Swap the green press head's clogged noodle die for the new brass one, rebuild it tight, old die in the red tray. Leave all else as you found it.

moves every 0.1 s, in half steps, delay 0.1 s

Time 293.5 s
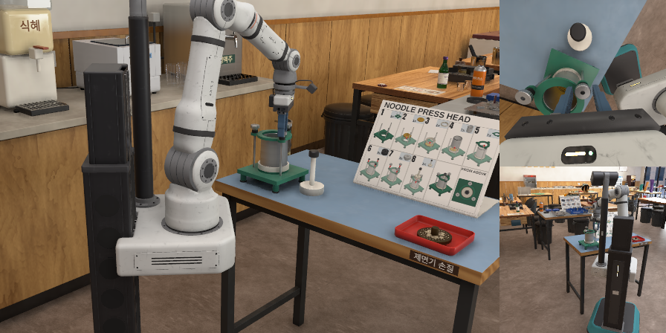C519 R526617686500600500489500401038e475519618

R500500500500376500500
R500500500500376500500
R500498500500384500462
R500498500500420500500
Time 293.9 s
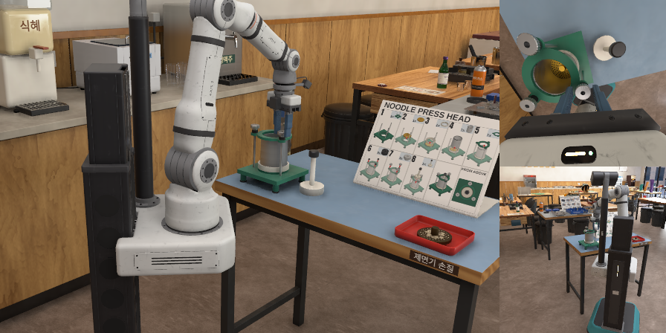C519 R526617686500600500570500429038e475519618

R500500500500468500500
R500500500500536500500
R500500500500592500500
R500500500500620500500
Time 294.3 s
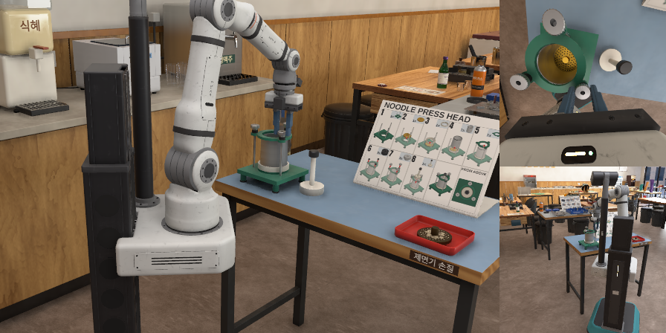C519 R526617686500600500586500449029e475519618

R500500500500624500500
R500500500500624500500
R500500500500624500500
R500500500500624500500
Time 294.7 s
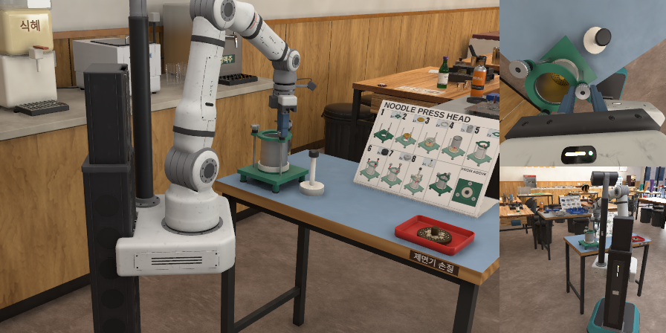C519 R526617686500600500516500401029e475519618

R500500500500626500500
R500500500500626500500
R500500500500626500500
R500500500499624502500
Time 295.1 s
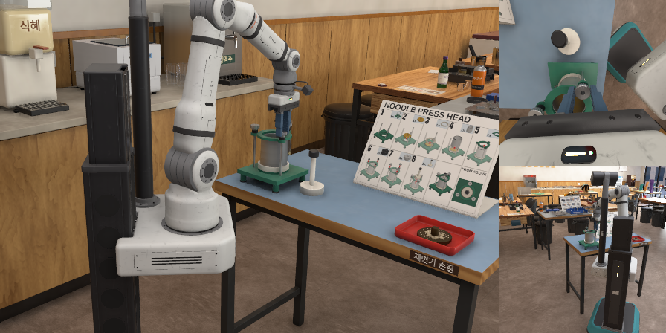C519 R526617686500600500433500425029e475519618

R500500500499624502500
R500500500498626499500
R500500500498618499500
R500500500500576500500
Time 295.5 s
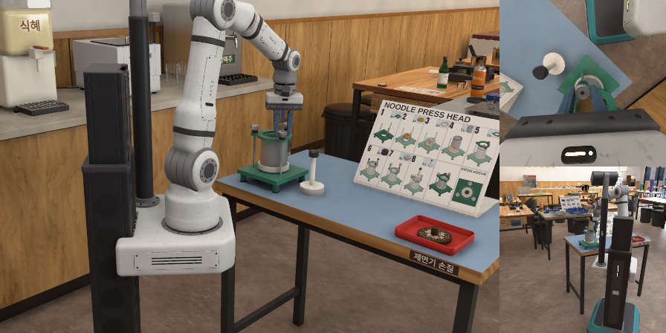C519 R526617686500600500400500505029e475519618

R500500500500532500500
hold
hold
hold
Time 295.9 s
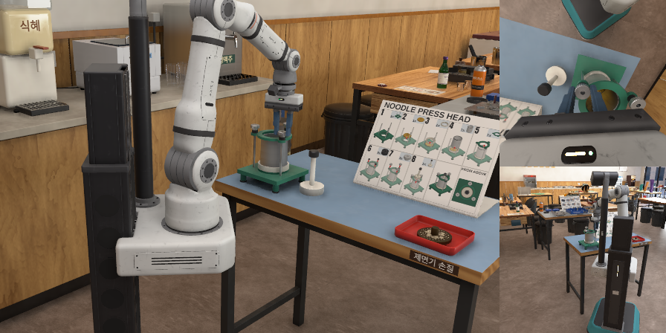C519 R526617686500600500407500537028e475519618

hold
hold
R500502500
hold
hold
R500502500500500500516
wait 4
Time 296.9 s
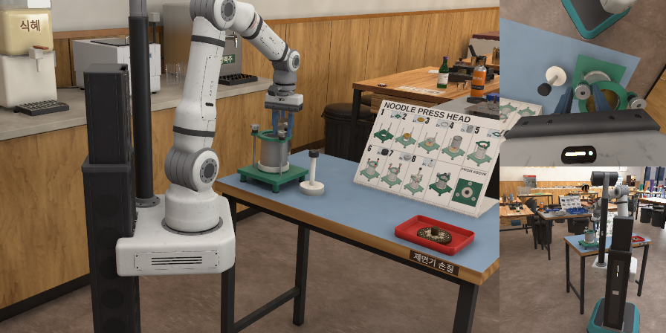C519 R526618686500600500407500537042e475519618

hold
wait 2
R501474508500480500500
R504452518500456500500
R506458529500422500500
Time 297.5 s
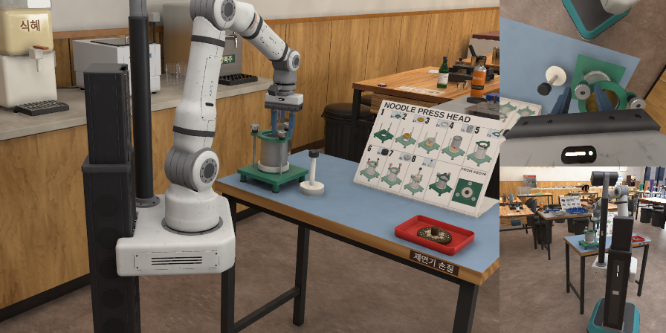C519 R526614687500600500404500528044e475519618

R509482539500398500500
R512496545500384500500
R510496547502382501500
R507496545502382501500
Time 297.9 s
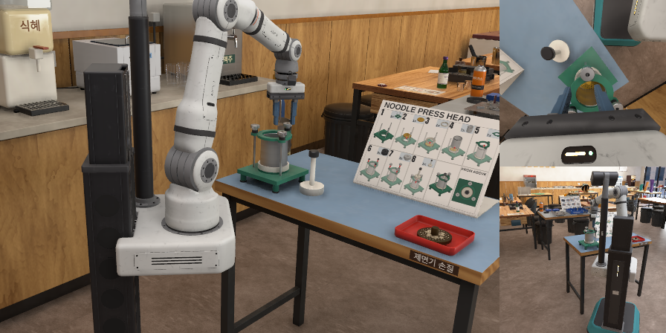C519 R527610694500600500405500467044e477520622

R510498544500382500500
R510498544500382500500
R510498544500382500500
R509498546502380501500
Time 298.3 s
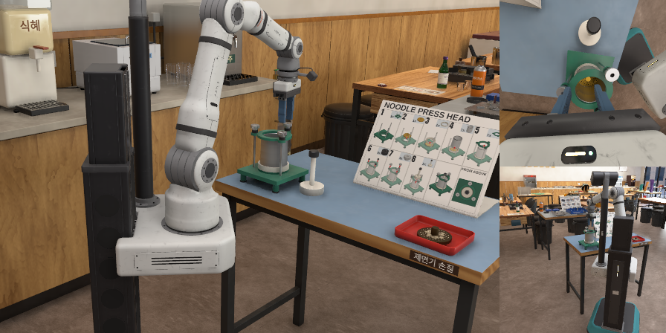C519 R529610703500600500462500407044e481522629

R508500543502384501500
R509518536500402500500
R506534526500426500500
R503538517500458500500
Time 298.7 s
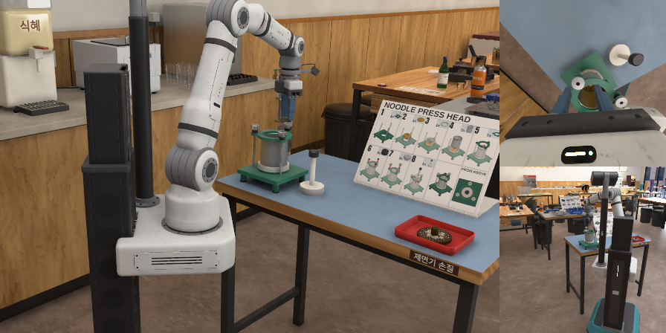C519 R531611712500600500540500408044e484525636

R501530506500486500460
R498516499500498500460
R500508500502500501460
R500502500500500500465
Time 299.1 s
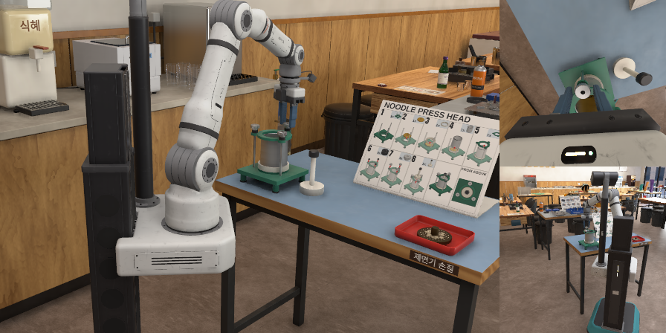C519 R531617714500600499556500417035e486527639

hold
hold
R500502500500550500500
R500502500500600500500
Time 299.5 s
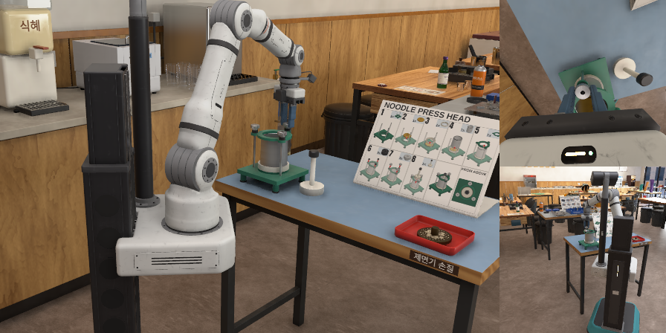C519 R531617714500600500555500416028e486527639

R500502500500624500500
R500502500498626499500
R500502500498626499500
R500502500498626499500
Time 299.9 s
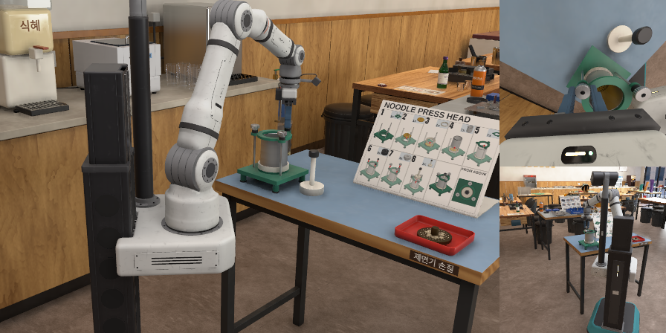C519 R531617714500600500483500402028e486527639

R500500500498626499500
R500500500498618499500
R500500500500578500500
hold
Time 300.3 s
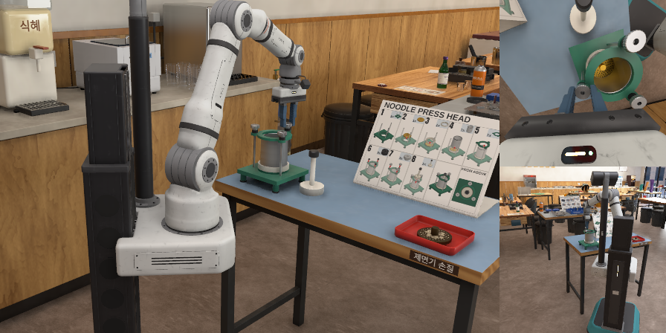C519 R531617714500600500410500456028e486527639

R500500500500510500500
hold
hold
R500500500500502500515
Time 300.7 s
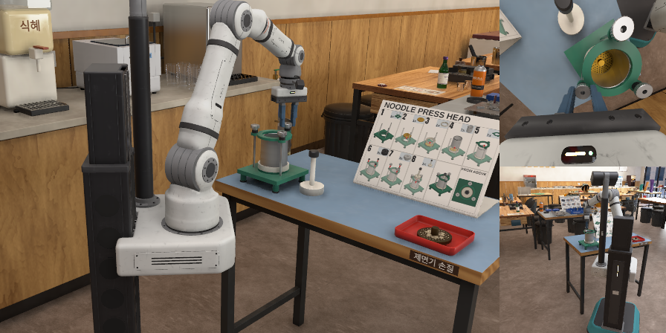C519 R531617714500600500408500461029e486527639

hold
hold
hold
hold
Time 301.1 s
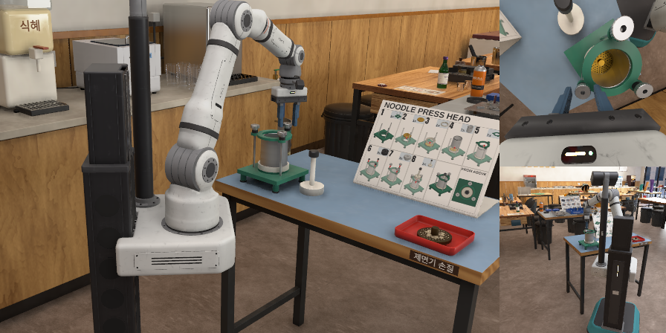C519 R531617714500600500407500462044e486527639

hold
R494472498500488500500
R486446495500472500500
R468452489501438498500
R455480484500406500500
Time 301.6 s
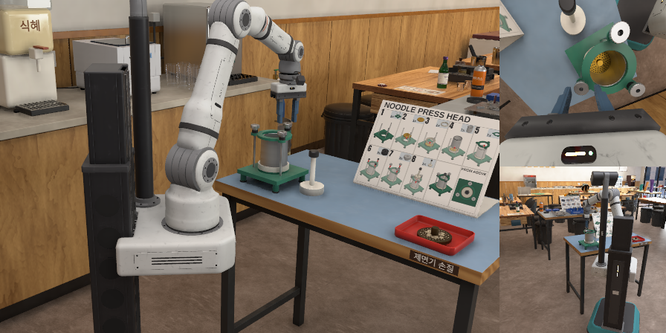C519 R530612713500600500411500454044e485526637

R446496483500390500500
R446498483500386500500
R444498482500386500500
R444498482499386502500
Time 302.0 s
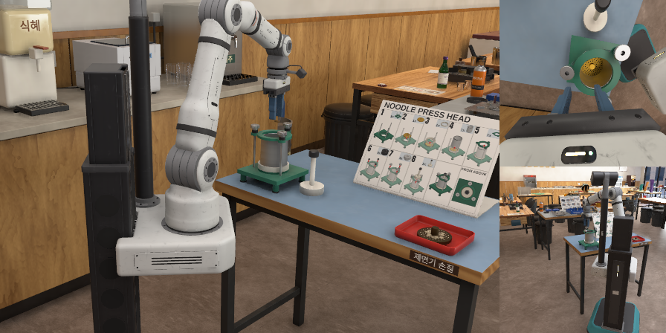C519 R518609709501600500475500403044e477522630

R447500481499386502500
R449504482499390502500
R456518485499410502500
R468536489499434502500
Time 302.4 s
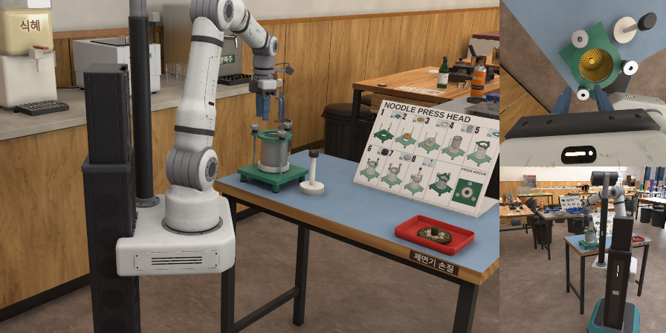C519 R508610706501600500544500410044e473520626

R484538495502464501500
R494530498502488501460
R498516499500500500460
R500508500500500500460
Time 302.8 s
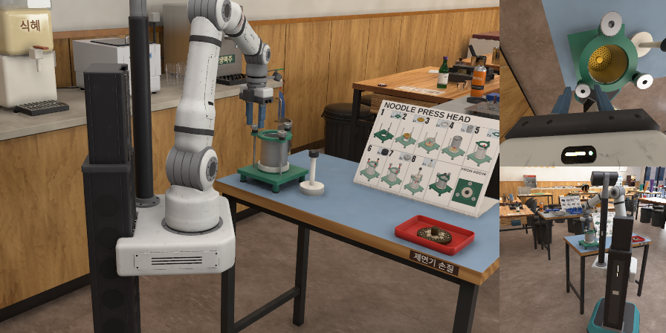C519 R504616705500600500569500428044e473520625

R502502501500500500463
hold
hold
R500500500500550500500
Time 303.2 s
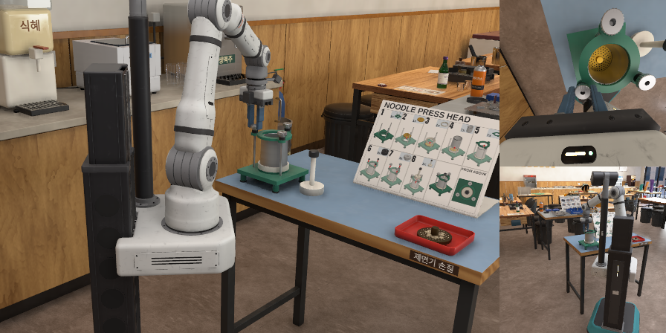C519 R504617705500600500569500428029e473520626

R500500500500600500500
R500500500500624500500
R500500500500624500500
R500500500500624500500
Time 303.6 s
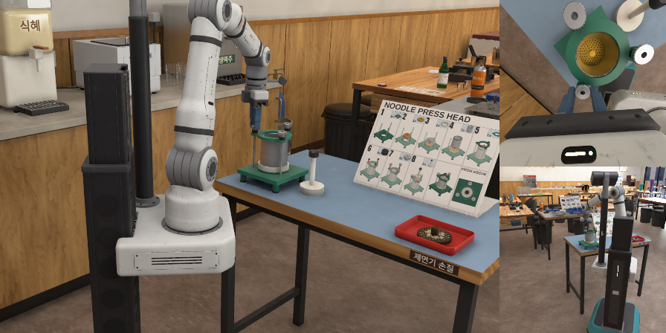C519 R504617705500600500521500402029e473520626

R500500500498626499500
R500500500498628499500
R500500500500620500500
R500500500500578500500
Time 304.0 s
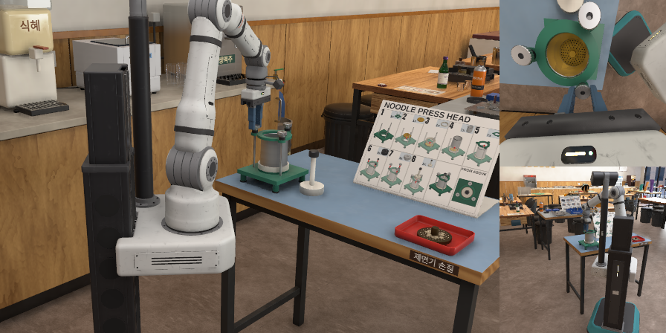C519 R504617705500600500438500422028e473520626

R500500500500534500500
hold
hold
hold
